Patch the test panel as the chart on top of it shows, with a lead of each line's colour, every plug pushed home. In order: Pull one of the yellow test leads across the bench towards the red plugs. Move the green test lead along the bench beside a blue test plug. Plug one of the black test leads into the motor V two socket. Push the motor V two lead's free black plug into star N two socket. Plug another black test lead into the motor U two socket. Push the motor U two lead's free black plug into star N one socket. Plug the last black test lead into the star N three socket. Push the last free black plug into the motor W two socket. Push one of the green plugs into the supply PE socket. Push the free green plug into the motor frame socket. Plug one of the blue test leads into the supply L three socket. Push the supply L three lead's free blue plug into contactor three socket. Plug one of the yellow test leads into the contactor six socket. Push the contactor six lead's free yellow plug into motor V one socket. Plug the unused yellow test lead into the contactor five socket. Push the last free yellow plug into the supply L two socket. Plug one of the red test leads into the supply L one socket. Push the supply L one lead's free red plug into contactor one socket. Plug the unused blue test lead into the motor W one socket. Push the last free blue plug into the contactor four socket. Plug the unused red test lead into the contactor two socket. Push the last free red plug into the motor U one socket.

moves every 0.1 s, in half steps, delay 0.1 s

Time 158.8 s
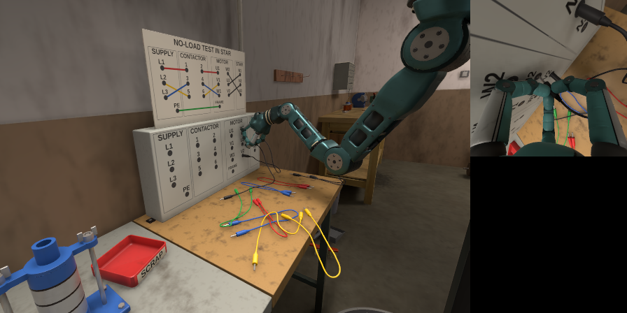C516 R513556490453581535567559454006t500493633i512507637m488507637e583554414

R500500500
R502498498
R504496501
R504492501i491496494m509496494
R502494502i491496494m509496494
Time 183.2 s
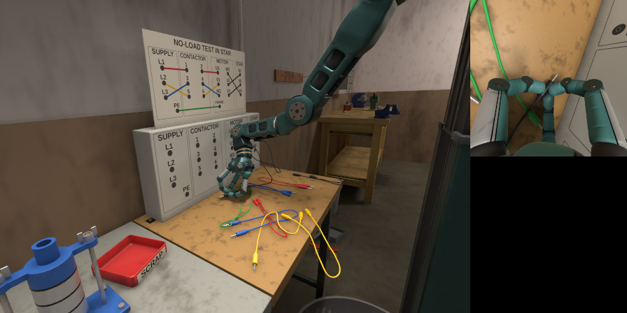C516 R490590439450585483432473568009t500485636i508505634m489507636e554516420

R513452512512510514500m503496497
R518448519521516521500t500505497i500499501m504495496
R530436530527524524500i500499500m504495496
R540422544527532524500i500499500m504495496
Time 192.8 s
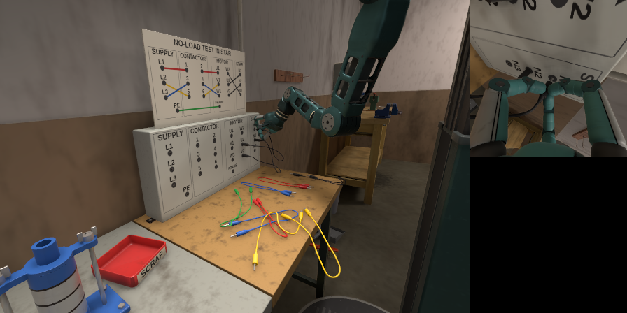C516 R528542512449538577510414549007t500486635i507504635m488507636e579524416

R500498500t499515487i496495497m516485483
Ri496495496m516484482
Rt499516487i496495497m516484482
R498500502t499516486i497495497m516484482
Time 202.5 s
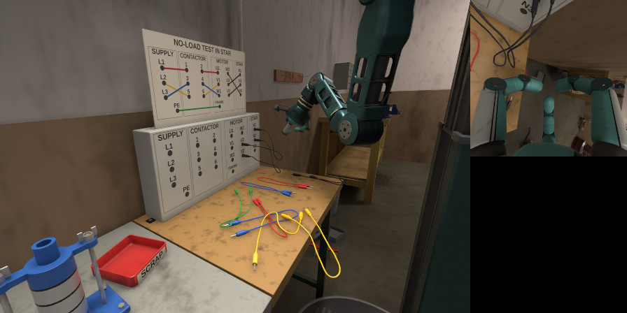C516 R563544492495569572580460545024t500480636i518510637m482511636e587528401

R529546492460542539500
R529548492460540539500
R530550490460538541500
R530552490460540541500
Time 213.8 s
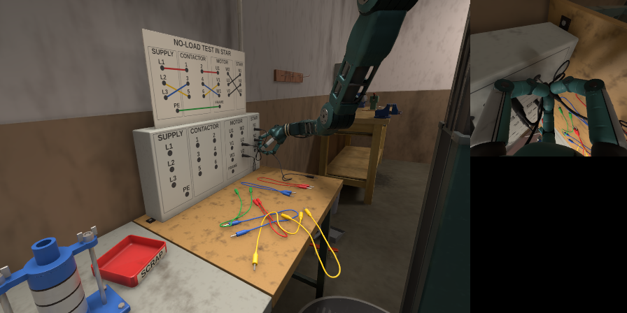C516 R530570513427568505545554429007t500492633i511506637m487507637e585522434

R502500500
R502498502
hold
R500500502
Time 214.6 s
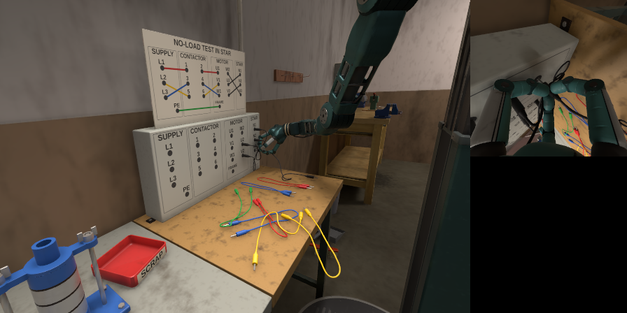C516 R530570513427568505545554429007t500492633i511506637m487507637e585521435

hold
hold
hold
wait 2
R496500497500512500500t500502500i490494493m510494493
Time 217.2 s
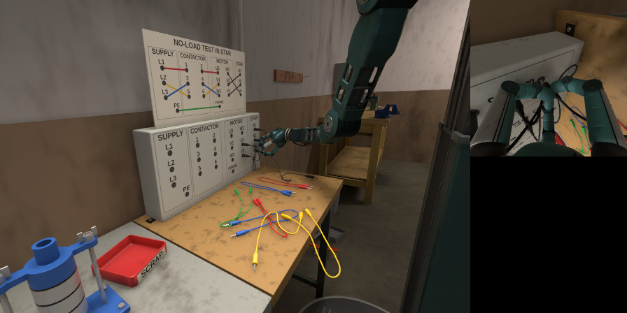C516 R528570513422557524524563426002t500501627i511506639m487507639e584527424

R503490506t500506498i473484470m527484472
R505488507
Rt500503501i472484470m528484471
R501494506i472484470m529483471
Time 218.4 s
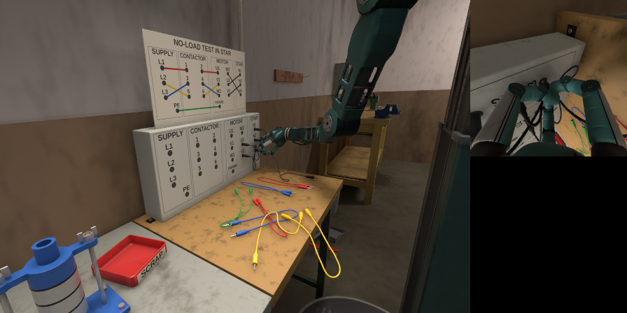C516 R528569514422558524524563426007t500510625i509505640m487507640e584526425

Ri469482467
hold
Rt500502499m532482467
Rt500503499i469482466
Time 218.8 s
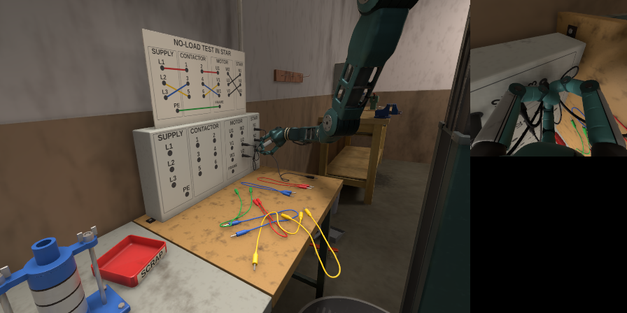C516 R528569514422558524524563426007t500510625i509505641m487507640e584526425

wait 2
Ri469482465
hold
Rt500503497i468481462m534481463
R499494504t500506495i465480455m536479456
R501496504t500506494i465480454m537479455
R503496505500500500500
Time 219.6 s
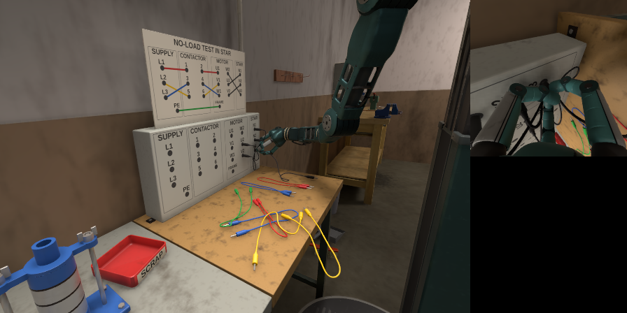C516 R528569514422558524524563426007t500511625i509505641m487507641e584526425

R503496506
hold
R501496506
R497496506
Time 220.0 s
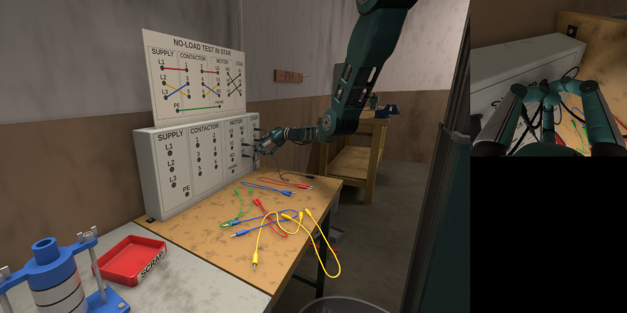C516 R528569515422558523525563426008t500512625i509505641m487507641e584526426

R495496505
hold
R495498507
R495496509
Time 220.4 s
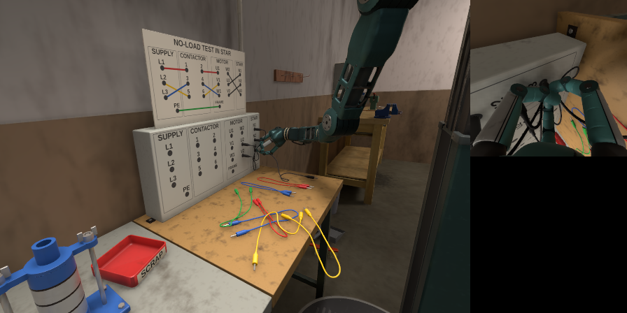C516 R528570514422558524524563426008t500512625i509505641m487507641e584526426

R494494511
Rt500505495
hold
hold
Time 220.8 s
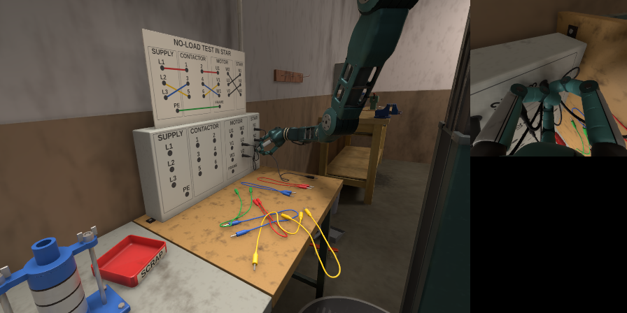C516 R527570515422558523525563426008t500512625i509505641m487507641e584526427

R499494508t500506494i465480452m537478453
R501494506500500500500t500506493i464479451m538478452
Ri464479450
Rt500506493
R499496506
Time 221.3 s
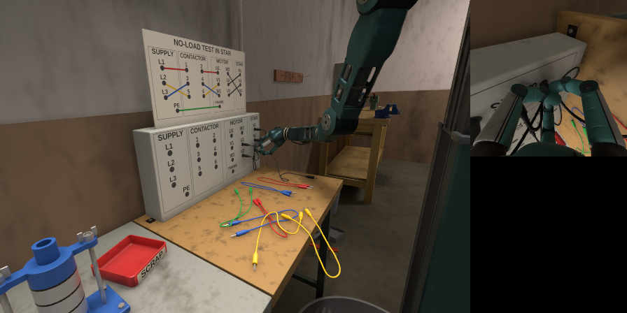C516 R527570515422559522525562426008t500513625i509505641m487507641e584526427

hold
R499494510
R498494512
R496494512
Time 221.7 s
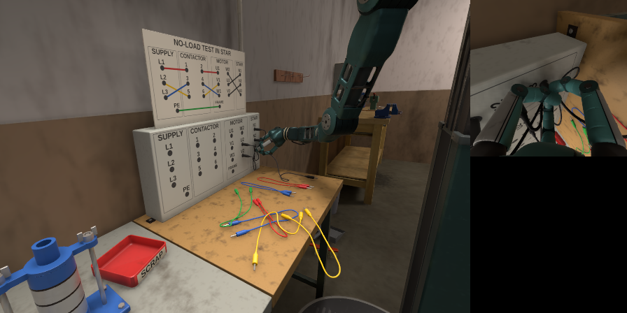C516 R527570515422559522525562426008t500513625i509505641m487507641e584525427

R496494514
R494494513
R494494511
hold
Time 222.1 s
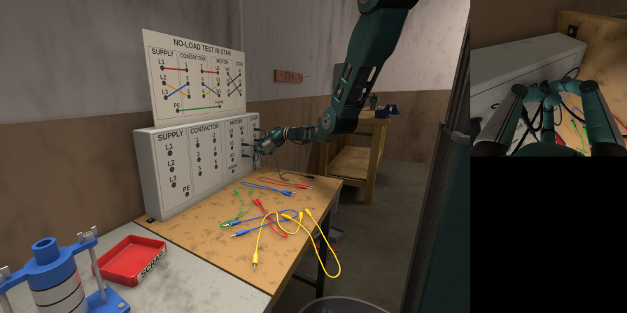C516 R527570515422559522525562426008t500513625i509505641m487507641e584525427

hold
hold
R498502502500500500500
hold
hold
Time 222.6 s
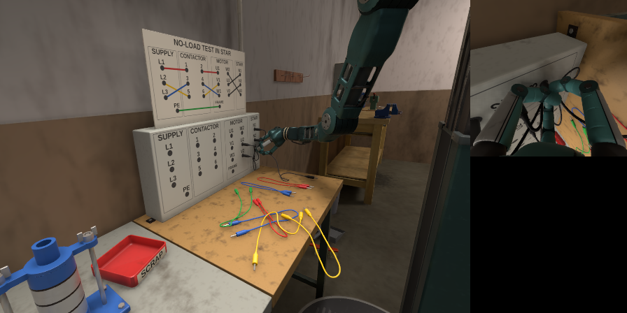C516 R527570515422559522526562426008t500513625i509505641m487507641e584525427

hold
R500500500500500500500
hold
hold
hold
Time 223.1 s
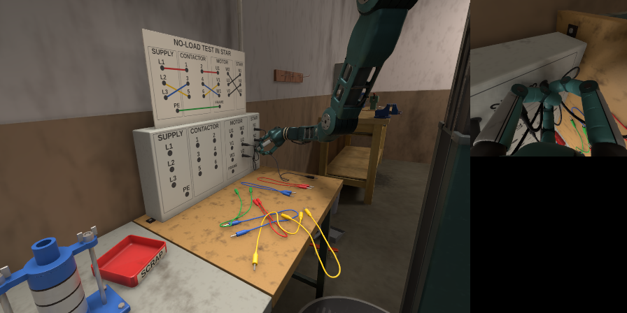C516 R527570515422559522526562426008t500513625i509505641m487507641e584525427

hold
R497498504t500503496i467481456m536479457
R497496510502502502500t500490504i479488476m524486476
R494494511t500478509i499499492m505497492
R494494511t500475511i507504496m497502496
R494496511502502500500t500472513i508504496m496502496
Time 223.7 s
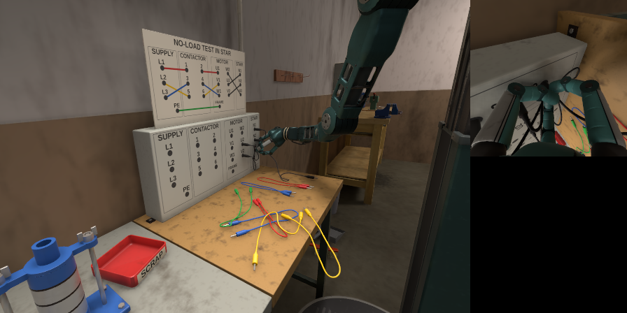C516 R527569515422558522525562426004t500506625i509505640m487507640e584525428

Rt500481507i506504497m497502496
Rt500481508i503502500m498501498
Rt500482507i500500501
Rt500483507
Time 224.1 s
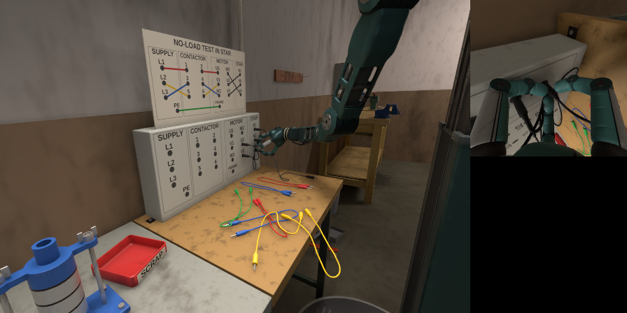C516 R528569515422558524524563426017t500487632i517510636m483510635e584525427

Rt500482508
Rt500482508m500500501
Rt500482509
Rt500482509m501500501
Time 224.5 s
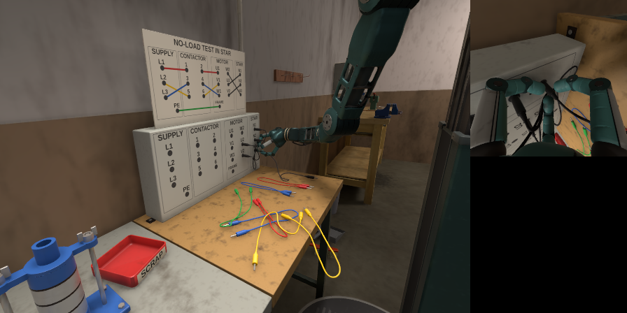C516 R528570515422557524523563426019t500484633i516509637m483510635e584526426

Rt500482509
R488494514
R488494513500498500500
R488494511505500505500t500482508m501499501
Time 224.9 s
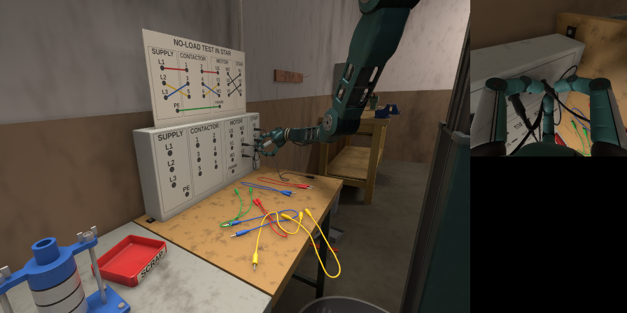C516 R528570514422557525523563426020t500483635i516509637m484509636e584526426

R492498503514502514500
R499502492525506526500
R506506487528510530500t500505500i496497500m505497500
R510508485527510526500t500511496
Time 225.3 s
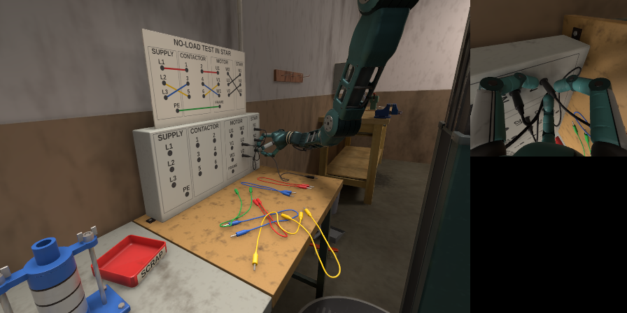C516 R528569514417545532513572432028t500470642i516509637m485509637e584526424

R512504489518508519500t500502494i495497500m505497499
R509500495509504509500t500500497i495497500m505497500
Rt500505499i495497500m505497500
Rt500507500i495497500m505497500
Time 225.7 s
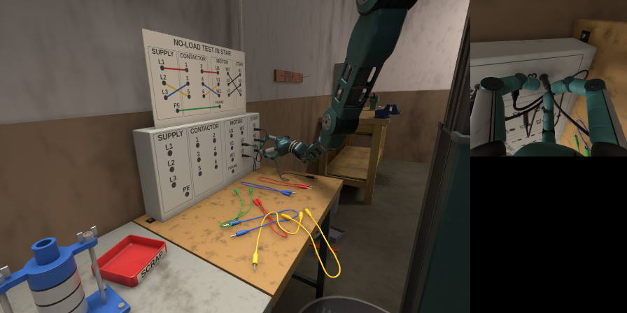C516 R530570512414528542499582443016t500475637i511506637m490506637e584525427

R496500501t500507499i495497499m505497499
R493500505t500506499i495497499m501499498
R489500509t500506499i497498499m501499498
R486500510t500505500i499500499
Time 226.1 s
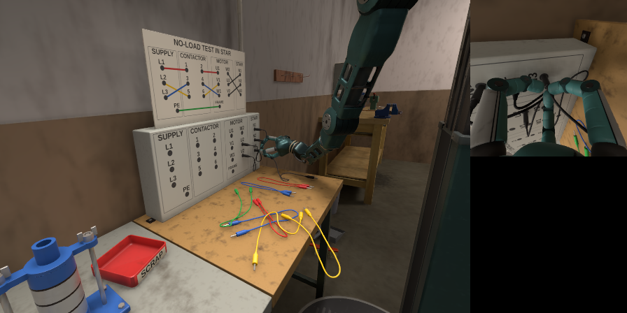C516 R530570512414528542499582443006t500484636i507504637m492505638e584525427

R482500512t500505500m501500499
R480498515t500505500m500500501
R477498517t500503498i496498498m503498499
R475500517t500509493i487493491m512493492
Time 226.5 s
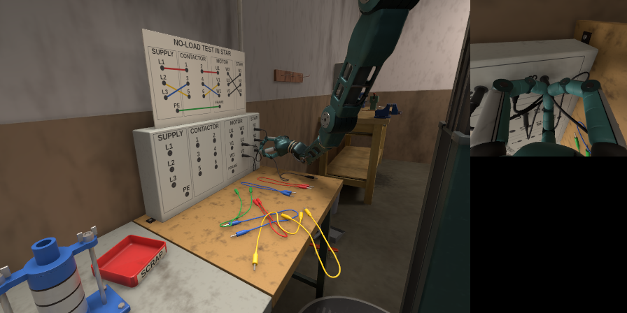C516 R529570513414528543498582442002t500489637i507504635m491505634e583524430

R474500517t500515487i480489483m520489484
R475500517t500517486i478487480m522487481
Rt500516488i480488483m519489484
hold
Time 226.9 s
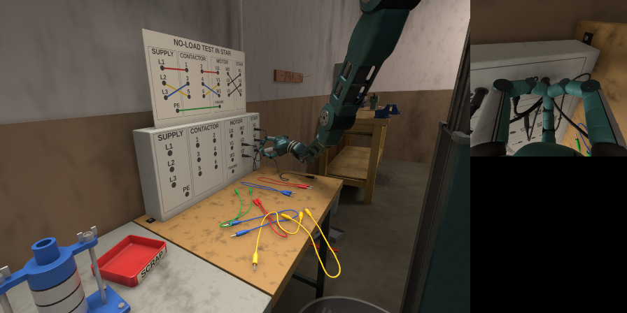C516 R529570513414528543498582443000t500491634i506503632m494504632e583523432

Rt500515488
R476500515
R472500516
R469500518
R467500520
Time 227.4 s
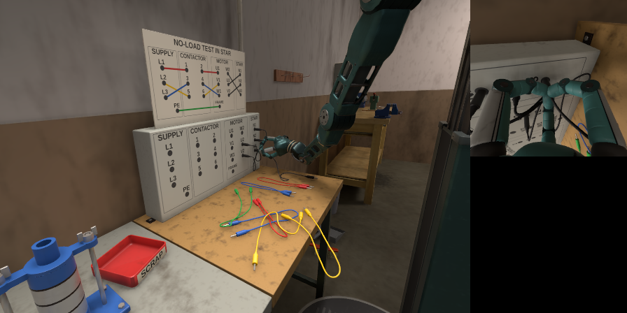C516 R529570513414528543498582443000t500491634i506503632m494504632e583522432

hold
hold
hold
R467500522
R464500523
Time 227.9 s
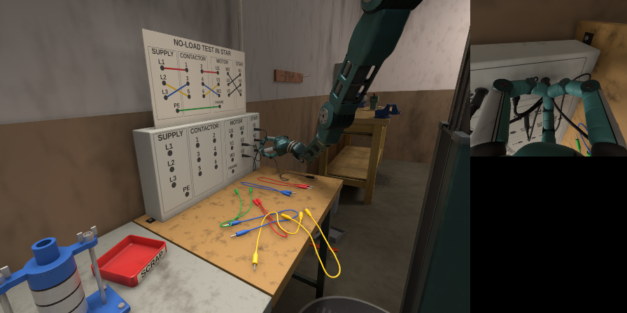C516 R529570514414527543497582443000t500491634i506503632m494504631e582522434

R463500523m519489485
R462500525t500515489
hold
hold
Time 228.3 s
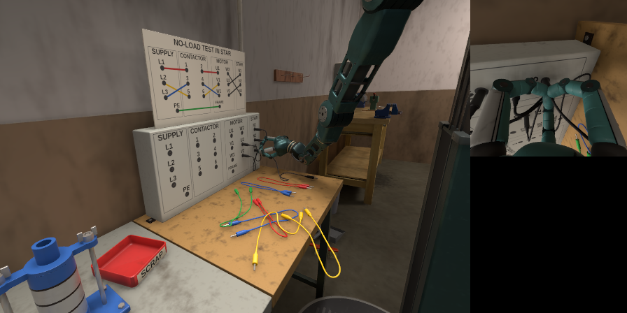C516 R528570514414527543497582443000t500491633i506503632m493504631e582520436

hold
R480500511
R498500498
R503500492t500511492i485491488m514492489
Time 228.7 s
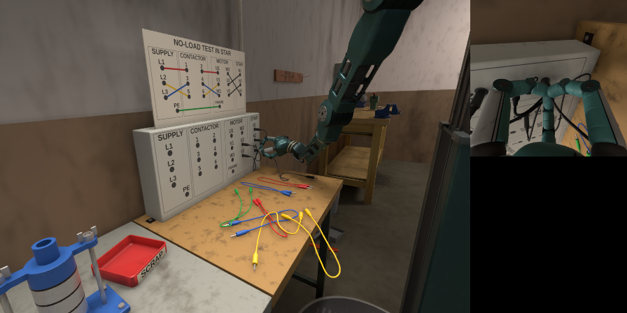C516 R529570513414527543498582443000t500491634i505503633m494504633e583524431

R505502491t500499498i498499497m502499497
R505500491t500489502i510506502m491505502
R507500493t500488503i513508503m488507503
R511502493i514508503m487507504
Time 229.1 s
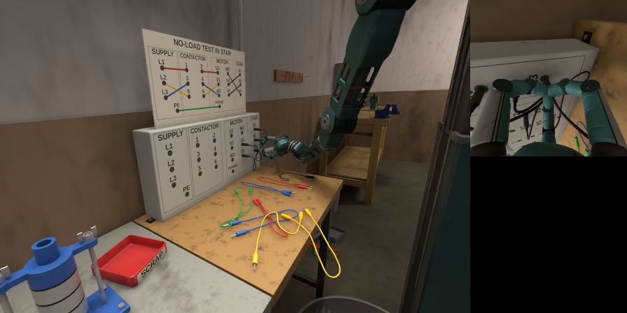C516 R529569513414528542499582443002t500489634i507504634m492504633e584525428

R511500493i508505502m493504502
R511492491i502501500m498501501
R516482486
R523472479495494493500
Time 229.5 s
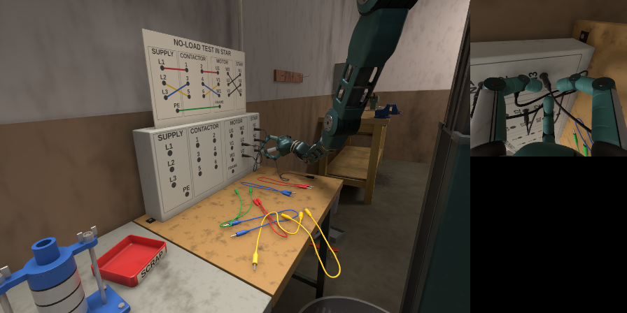C516 R532569511414528542499582443026t500480637i519511637m481511637e585526425

R530464474488488484500
R534458476485484478500
R534458476483484477500
R533458478483484477500
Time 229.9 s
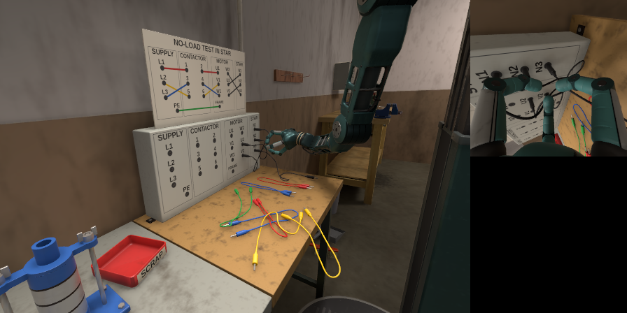C516 R537563506415539534511577438025t500480637i518511636m482510637e588530414

R531460478483484477500
R522472485488490484500
R511488493
R503500496498498500500
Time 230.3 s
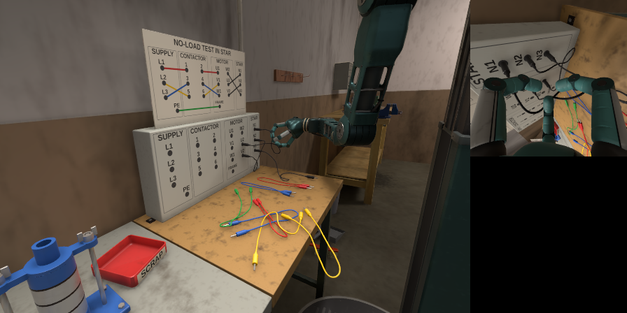C516 R544555502419555521528567431025t500480637i518511636m482510637e590531412

hold
hold
hold
hold
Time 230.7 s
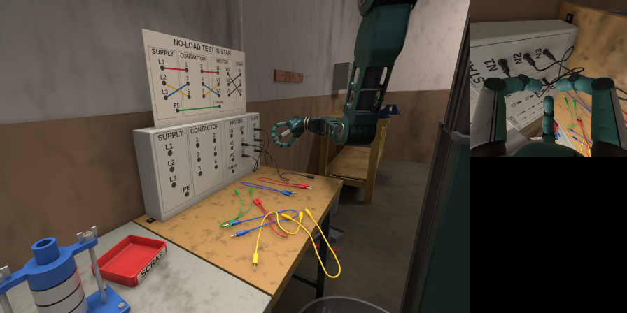C516 R544555501419555520528567431025t500480637i518511636m482510637e590531412

hold
hold
hold
R511488491499502492500
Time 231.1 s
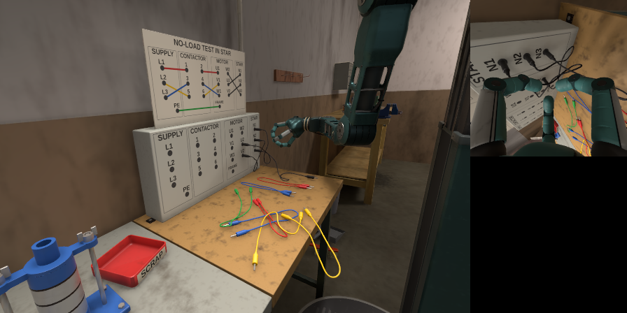C516 R544555501419555520528567431025t500480637i518511636m482510637e590531412

R525478481500504484500
R536478471499508465500
R539486465497512449500
R539494467494516439500
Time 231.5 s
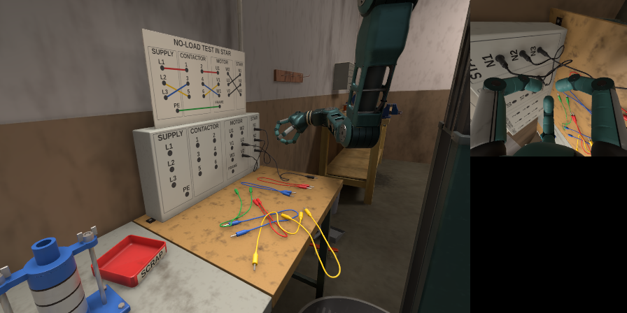C516 R550552497430568523536561430025t500480637i518511636m482510637e590532408

R536504471493516436500
R534512474490516438500
R534514476490516438500
R534518476488516438500
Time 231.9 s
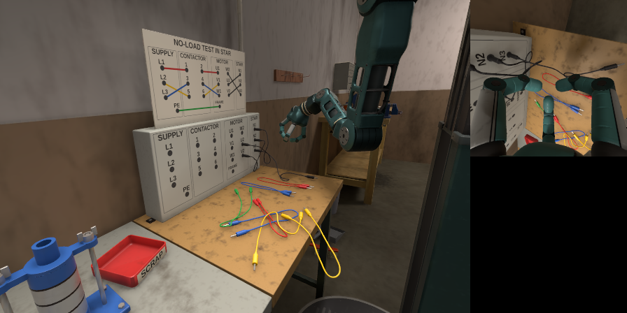C516 R559554491474594524551534421025t500480637i518511636m482510637e587533402

R534520476486516438500
R531522478484516439500
R529524480482516439500
R527528481480516439500
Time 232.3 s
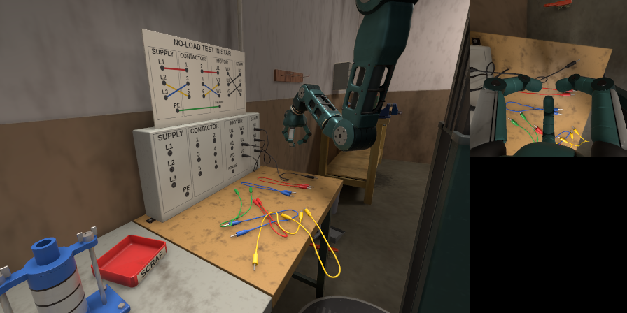C516 R566558486512598516551507414025t500480637i518511636m482510637e584532404

R524528485480514441500
R518526488482512451500
R511522491487510466500
R507512495494506483500
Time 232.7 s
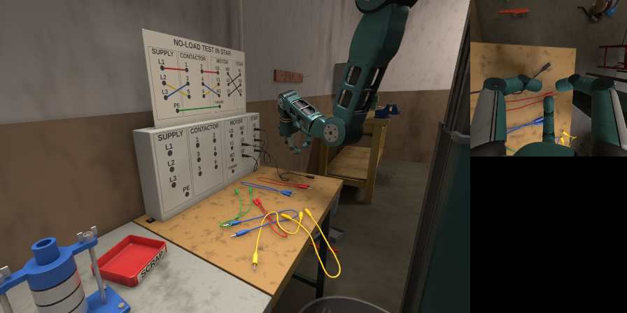C516 R571564482550586499538477411025t500480637i518511636m482510637e577530411

hold
R502500500500500500500
hold
hold
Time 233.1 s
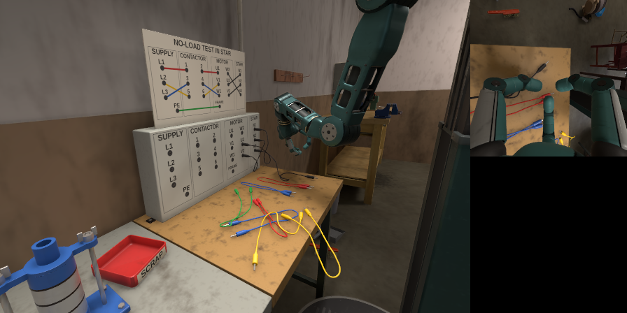C516 R572565482552585498537475410025t500480637i518511636m482510637e577530411

hold
R500510500e500510500
R500526500e500526500
R500542498e500540498
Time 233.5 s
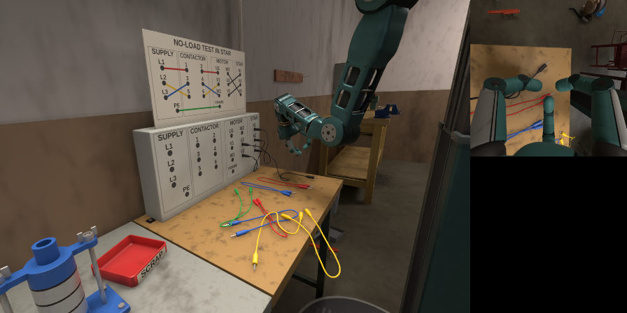C516 R572567482552585498537475410025t500480637i518511636m482510637e577532411

R500552500e500544498
R500554500e500544498
R500548500e500544498
R500540500e500544500
